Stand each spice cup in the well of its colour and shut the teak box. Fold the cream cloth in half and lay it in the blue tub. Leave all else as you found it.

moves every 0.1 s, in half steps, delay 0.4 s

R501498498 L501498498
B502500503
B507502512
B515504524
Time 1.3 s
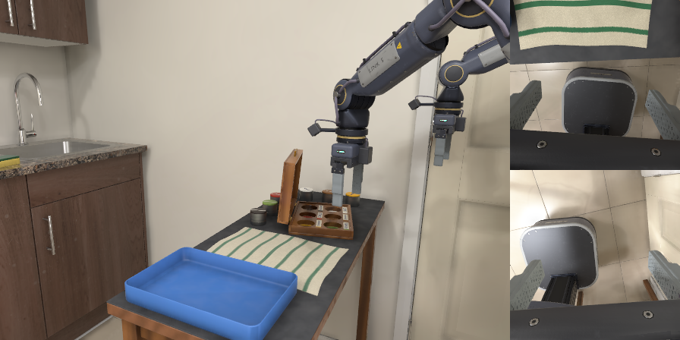C513 R629546493500600500557500582110e693450467 L553560448500600500557500582110e581464385

B522506536
B528508547
B533510557
B539511565
B542512570
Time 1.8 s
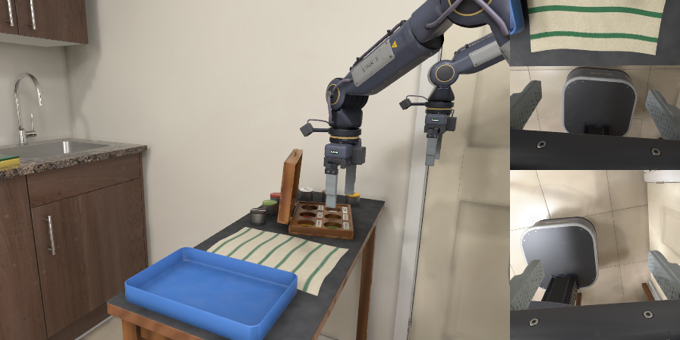C513 R620546493500600500553500585110e687450469 L546560444500600500553500585110e578464383

B545514575
B545515577
B547515580
B545514575
B543513572
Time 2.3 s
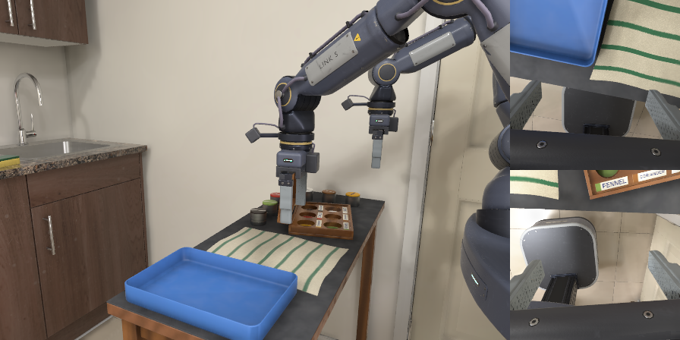C513 R576546485500600500532500595110e650450477 L516560421500600500532500595110e562464369

B540512568
B535510559
B531509552
B524507540
B517505529
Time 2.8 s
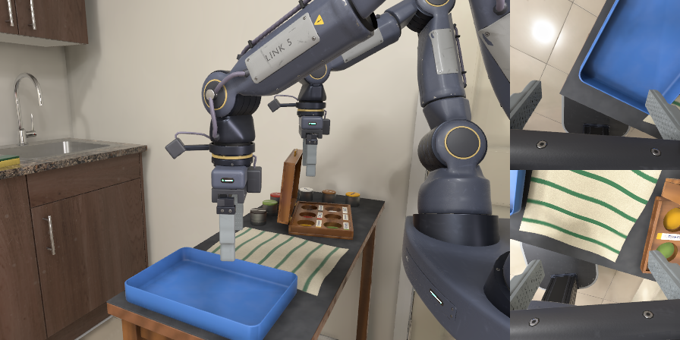C513 R528546461500600500504500600110e601450475 L489560383500600500504500600110e547464346

B510503517
L504498501
hold
hold
hold
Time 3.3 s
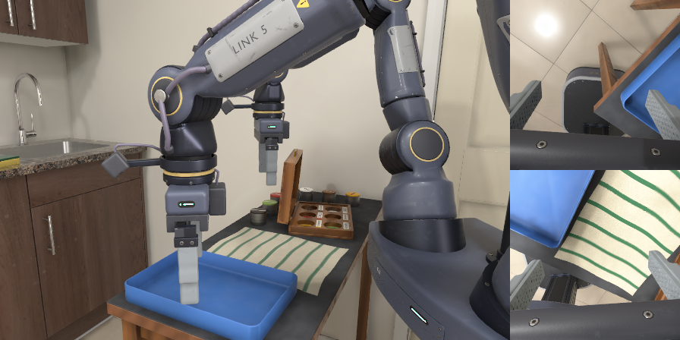C513 R506546443500600500489500599110e572450466 L479560360500600500489500599110e542463330

hold
hold
hold
R501504534499484504460
R497512569499468510460
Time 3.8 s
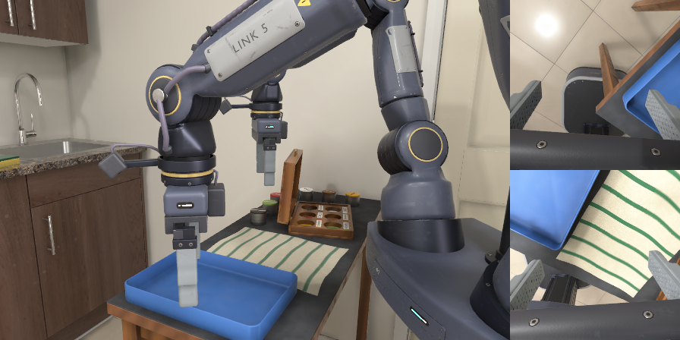C513 R505546442500600500488500599110e570450465 L479560358500600500488500599110e541464329

R496516596498458512460
R496518609495452513500
R496520615493450514465
R496520619493446514500
R496520619493444514500
R498520616492446512500
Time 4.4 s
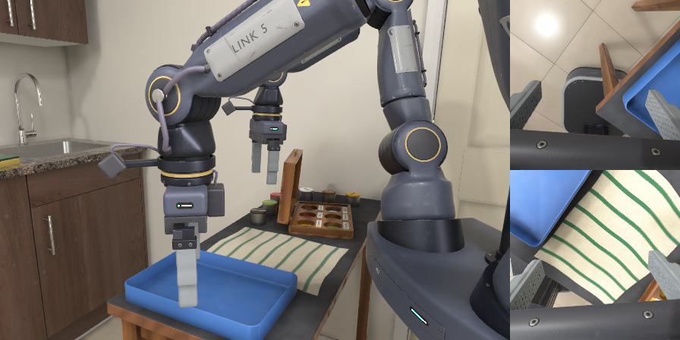C513 R505548452496600499473500596110e574450466 L479560358500600500488500599110e541464329

R499520618490446511500
R498522616488444511500
R499530612488444509500
R500540610488444509500
R502556596489448507500
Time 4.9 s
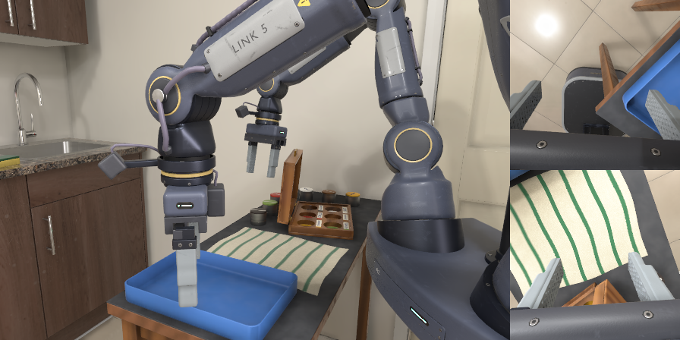C513 R503554486487598485428501570068e570452469 L479560358500600500488500599110e541464329

R503568582490454505500
R503574558493464502500
R503570533496476501500
R504558514499484502500
R502542505501490503500
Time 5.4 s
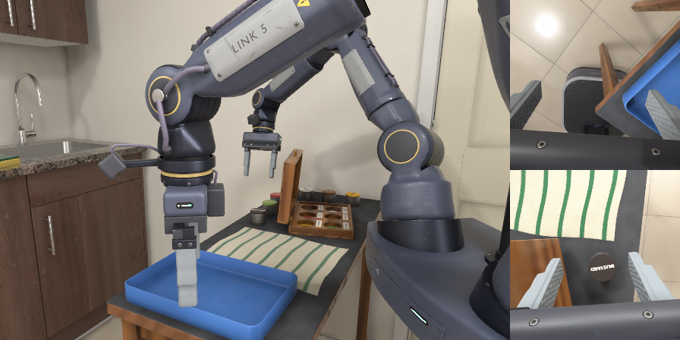C513 R503564516491594468404500527068e553466486 L479560358500600500488500599110e541464329

R502520501502496501500
R503506499
hold
hold
hold
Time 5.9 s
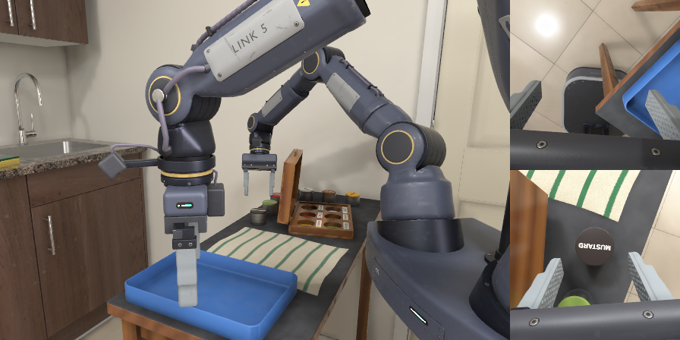C513 R503581525498593462400500506068e545482497 L479560358500600500488500599110e541464329

hold
hold
R501496496
hold
R503496499
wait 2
R503516491
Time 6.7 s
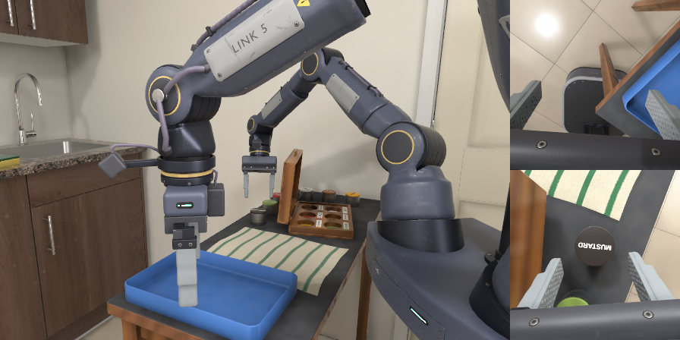C513 R503582525498593463400500505068e545482497 L479560358500600500488500599110e541464329

R502536484
R501544479
R502540482
R502534484
R502526488
R501514492
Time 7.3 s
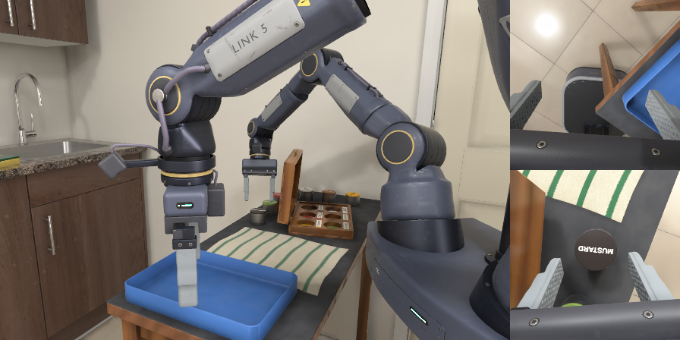C513 R504585524498593463400500505068e544483497 L479560358500600500488500599110e541464329

hold
hold
hold
R502498501500500500472
hold
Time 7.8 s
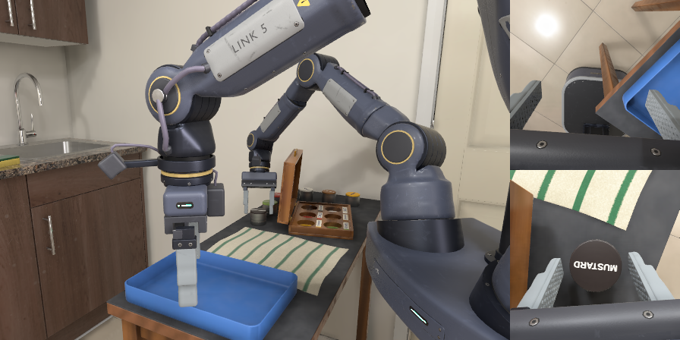C513 R503595520498593463400500505068e542487499 L479560358500600500488500599110e541464329

R503498499
hold
hold
hold
hold
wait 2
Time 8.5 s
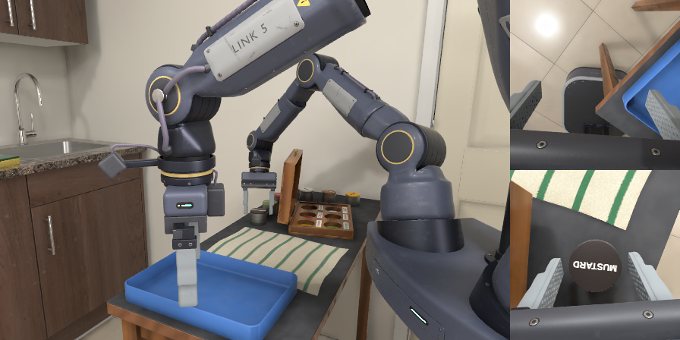C513 R503595521498593463400500505068e542487499 L479560358500600500488500599110e541464329

hold
R502478505500502500500
R502446520500508500500
R501414534500514500500
R503394541500518500500
R503382546500518500500
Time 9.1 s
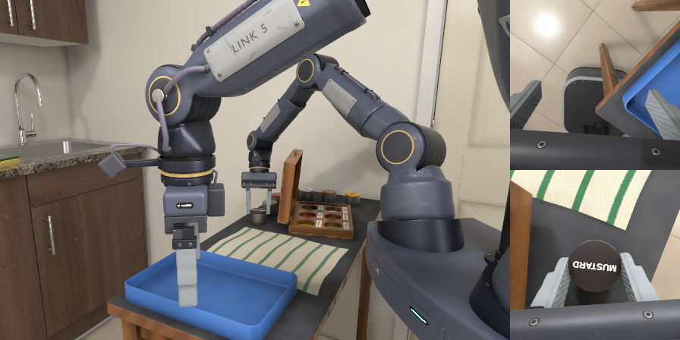C513 R503594521498593463400500505051e542487499 L479560358500600500488500599110e541464329

R502376547500520500500
R501376547499520502500
R501380545499520502500
R507378547500522500500
R516382546498524499500
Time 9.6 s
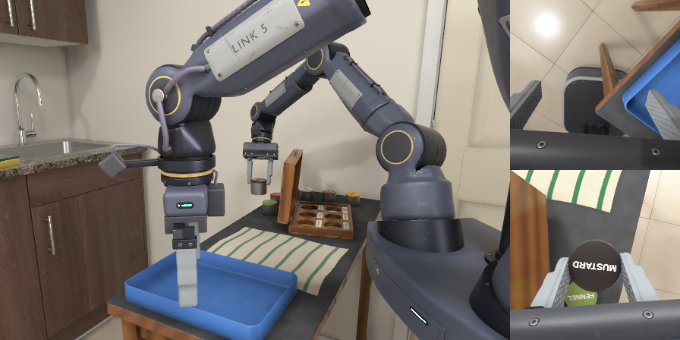C513 R504569531493593464402500519051e548479496 L479560358500600500488500599110e541464329

R544406539500530500500
R586444528500542500500
R616480513500548500500
R627502506500546500500
R626512504500544500500
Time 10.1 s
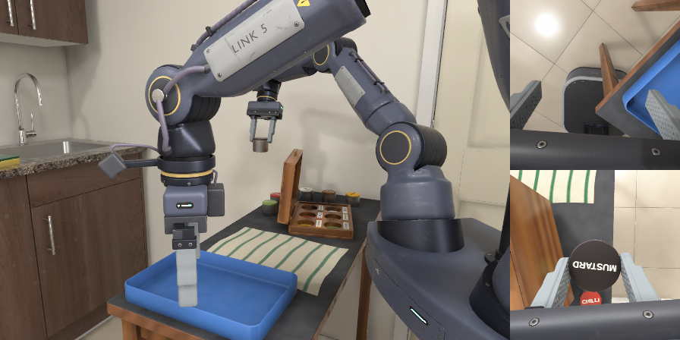C513 R506537544485593466408500539051e552476496 L478560358500600500488500599110e541464329

R628516502500546500500
R616530500500544500500
R597558500500542500500
R560588498500536500500
R519612494501526498500
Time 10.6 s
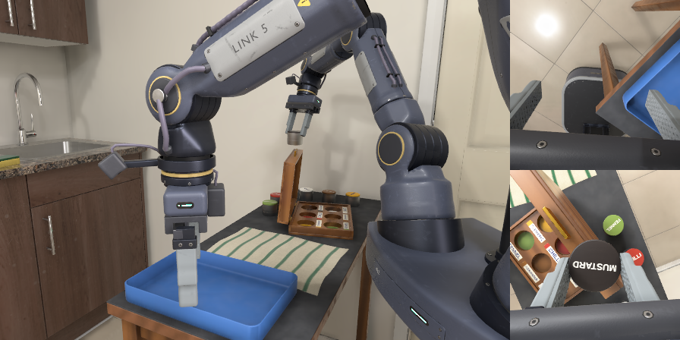C513 R537535547472593475433500574051e568463488 L479560358500600500488500599110e541464329

R488620492501516498500
R477620492500514500500
R481610493500512500500
R486594493500510500500
R487576493502508501500e481534529
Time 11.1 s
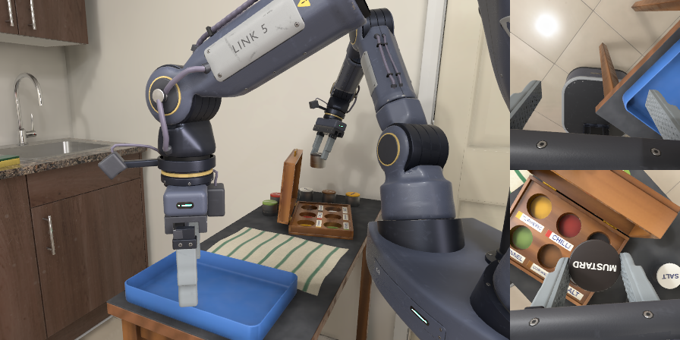C513 R553557547466593485460500592051e572461487 L479560358500600500488500599110e541464329

R491554495502506501500
R495532496500504500500
R499512497500502500500
hold
hold
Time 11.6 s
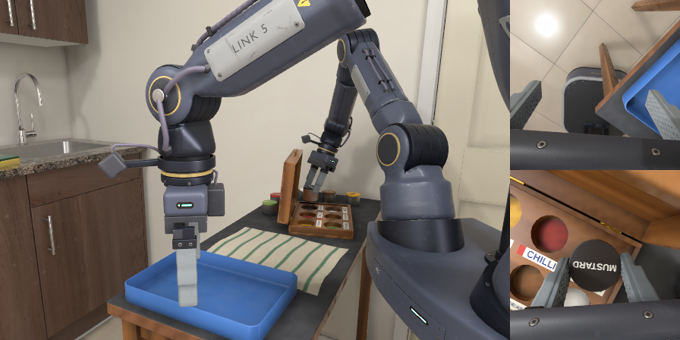C513 R548582545464593488468500595051e568471497 L479560358500600500488500599110e541464329

hold
R503502499
R504510499
R504518499
R503524499
R503520499
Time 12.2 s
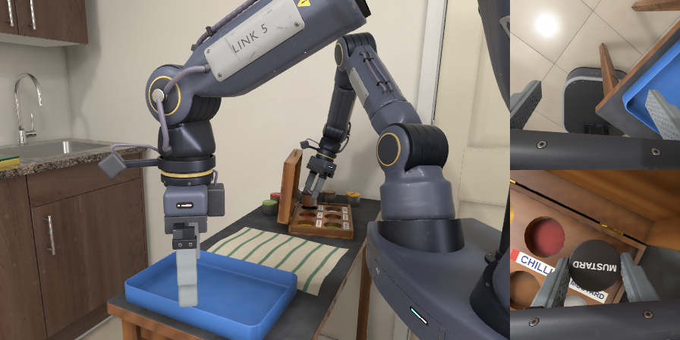C513 R547586545464593489470500595051e566474499 L479560358500600500488500599110e541464329

R503514499
R503506499
R501500498
hold
hold
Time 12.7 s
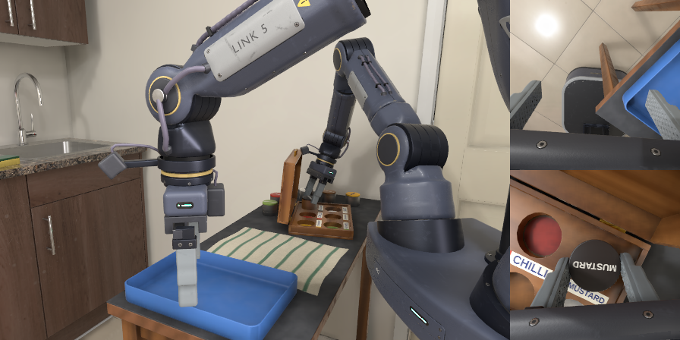C513 R547591545464593489470500595051e566477502 L479560358500600500488500599110e541464329

R503498499500500500517
hold
hold
hold
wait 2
R504492499
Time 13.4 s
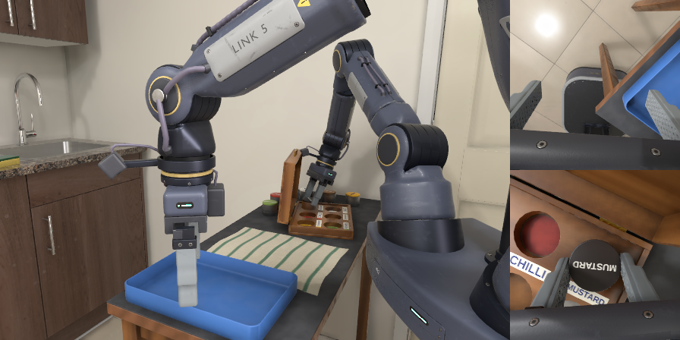C513 R547593545464593489470500595051e566477502 L479560358500600500488500599110e541464329

R516468508500504500500
R535440521501508498500
R554432544501518496500
R568442566502530494500
R576464586501542492500
R574488592501546492500
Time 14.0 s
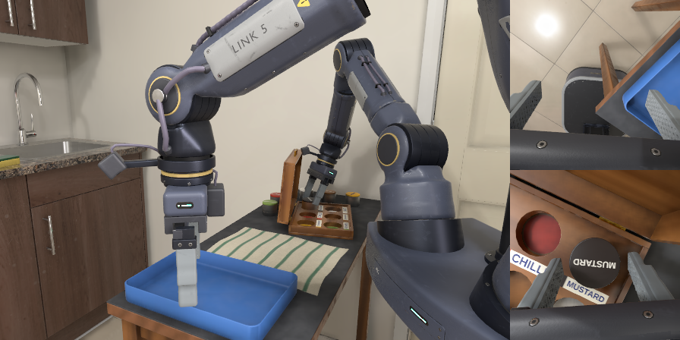C513 R548591545464593489470500595068e567476501 L479560358500600500488500599110e541464329

R564504584501542492500
R555510572500536494500
R535514550499526496500
R521518531501516496500
R510512514503508499500
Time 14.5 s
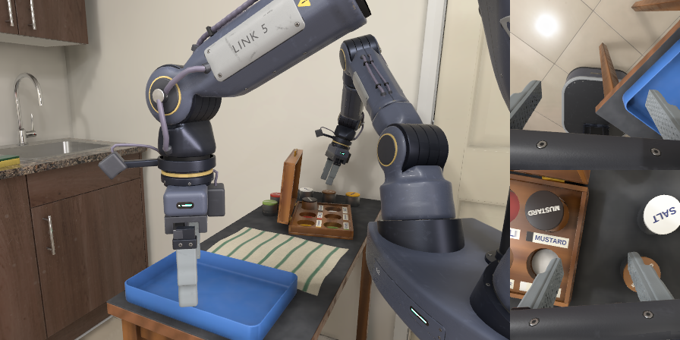C513 R566578564468595500500500600068e570476502 L479560358500600500488500599110e541464329

hold
R501498498
R501498498500500500500
hold
R501502498
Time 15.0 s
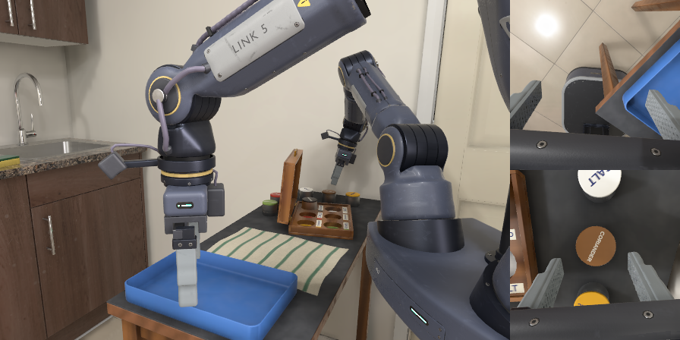C513 R574582577473596506521500598068e572485509 L479560358500600500488500599110e541464329

R496518501
R489536500
R487544502
R489542502
R491534501
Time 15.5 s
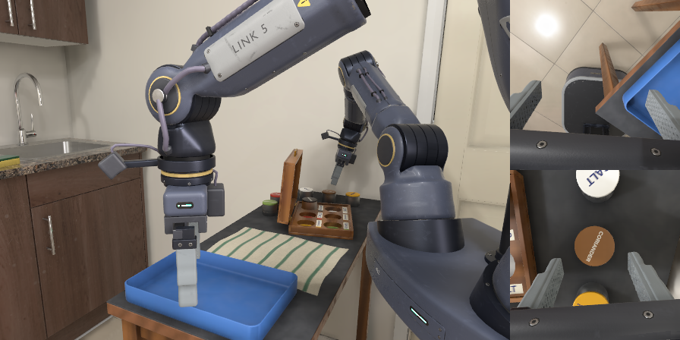C513 R574582577473596506522500598068e572485509 L479560358500600500488500599110e541464329

R492528499
R496514499
hold
hold
R503498499500500500472
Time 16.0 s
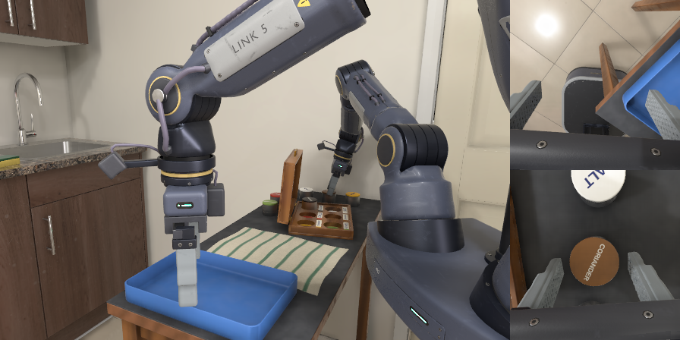C513 R571593578473596506522500598068e571491512 L479560358500600500488500599110e541464329

hold
hold
R501498498
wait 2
R502494494
R504474476500492500500
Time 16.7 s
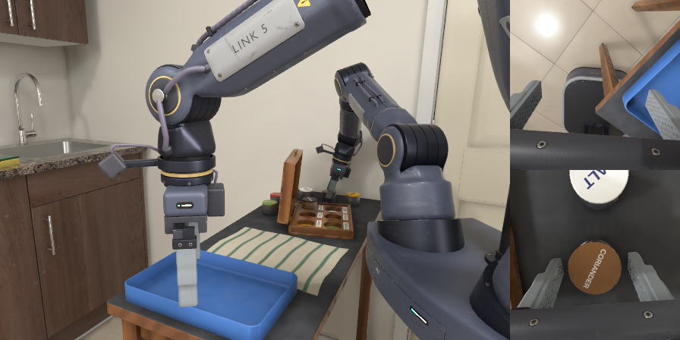C513 R570595578473596506522500598065e570493513 L479560358500600500488500599110e541464329

R505454449500482500500
R499450417500470500500
R493462392500462500500e494428449
R490470378500456500500
R487478375498454499500
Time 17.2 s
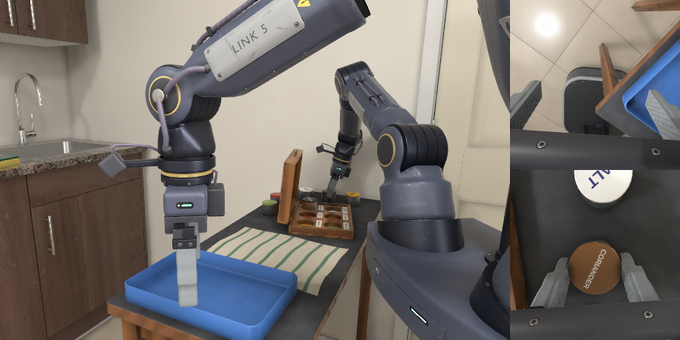C513 R570593576473596505520500598051e570490511 L479560359500600500488500599110e541464329

R486484376498454499500
R485490380497458501500
R487498398497464501500
R487506415500470500500
R489514441500480500500
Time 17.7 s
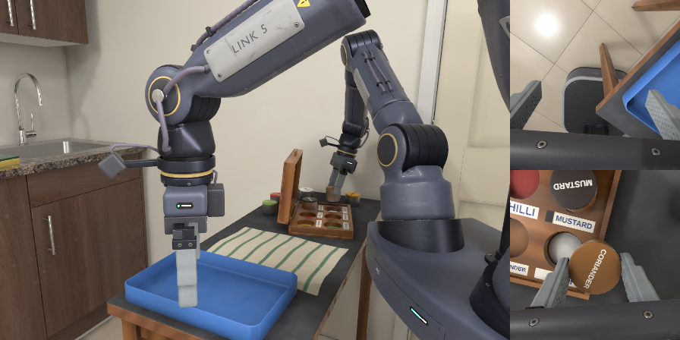C513 R568584552473596498490499599051e570471498 L479560358500600500488500599110e541464329

R492518463500488500500
R495512483498494499500
R500504494
hold
hold
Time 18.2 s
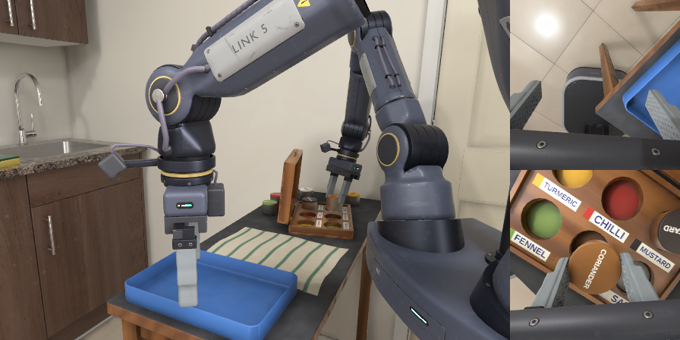C513 R564585524475596489457499590051e572463488 L479560358500600500488500599110e541464329

R500502500
R500510500
R500520500
R503524499
R503520499
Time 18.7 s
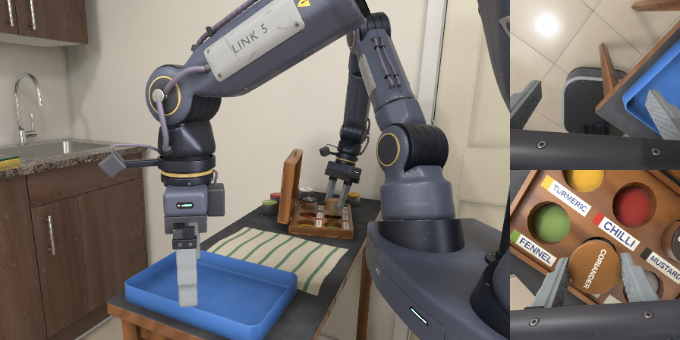C513 R563587522476596487454500589051e571463489 L479560358500600500488500599110e541464329

R503514499502500501500
hold
hold
R503498499
hold
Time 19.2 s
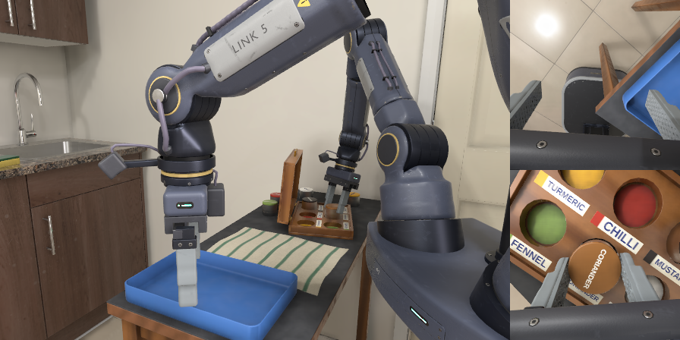C513 R563592522476596487454501589051e571466493 L479560358500600500488500599110e541464329

hold
hold
R501498498500500500517
hold
hold
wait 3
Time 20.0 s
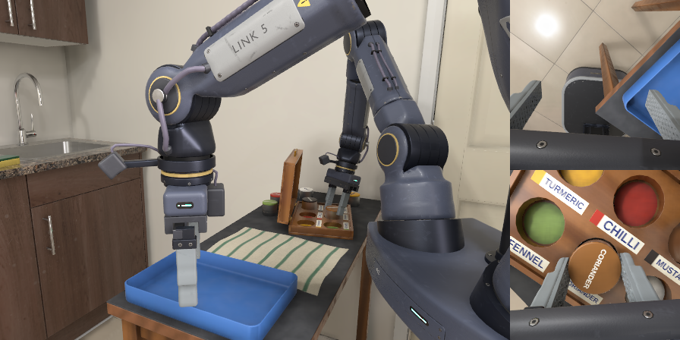C513 R563593522476596488454500589051e571467494 L479560358500600500488500599110e541464329

R506480502500502500500
R514450509500508500500
R514430532500516500500
R507430564499526502500
R497450592499532502500
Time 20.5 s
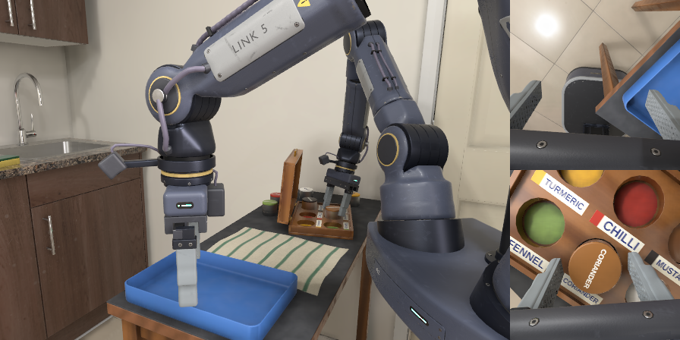C513 R563593522476596488454500589068e571467494 L479560358500600500488500599110e541464329

R485478609500534500500
R477496619500536500500
R476500623500538500500
R477500619502538501500
R478502617502536501500
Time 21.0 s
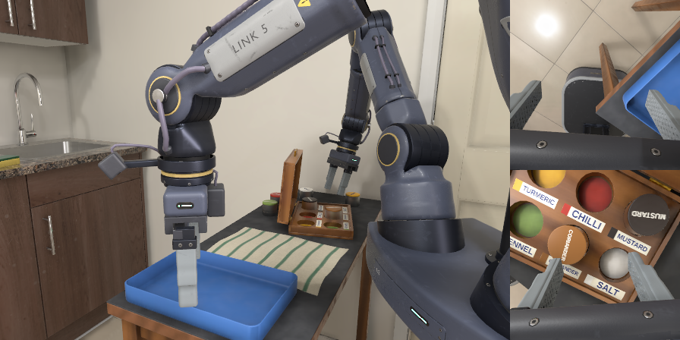C513 R564578535473596492471500596068e571463489 L479560358500600500488500599110e541464329

R480504605502532501500
R481506591502528501500
R484512569502522501500
R489518545502514501500
R494516523502508501500
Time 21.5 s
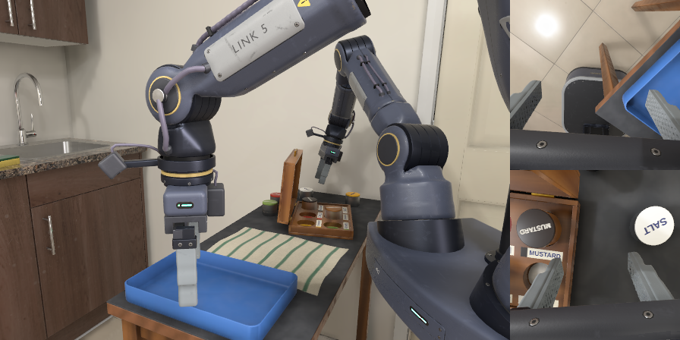C513 R559578564473596500501500600068e566478502 L479560358500600500488500599110e541464329

R499508508
R502500501
hold
hold
R496518499
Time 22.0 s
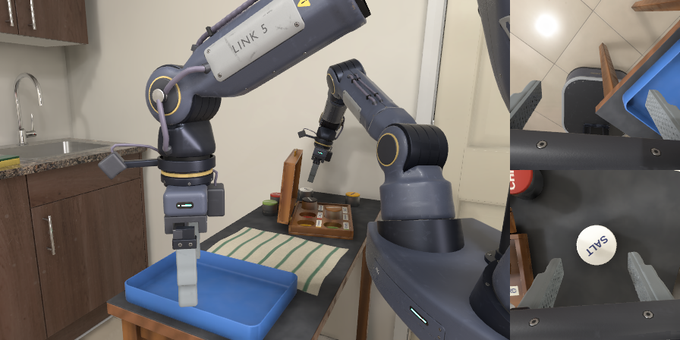C513 R554582584473596506521500598068e564491510 L479560358500600500488500599110e541464329

R491536501
R487546502
R489542500
R490536499
R494526500
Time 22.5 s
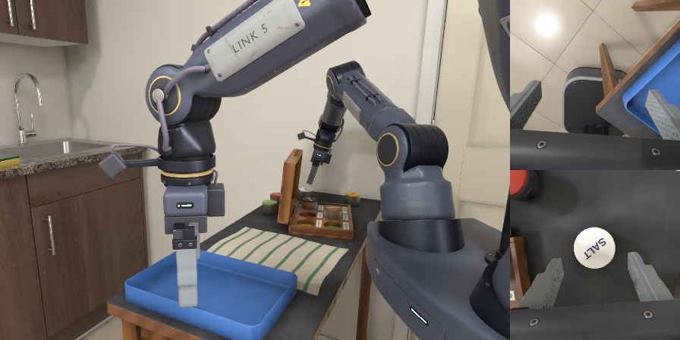C513 R553585584473596506522500598068e564491511 L479560358500600500488500599110e541464329

R496514499
R500502500
hold
hold
R503498499500500500472
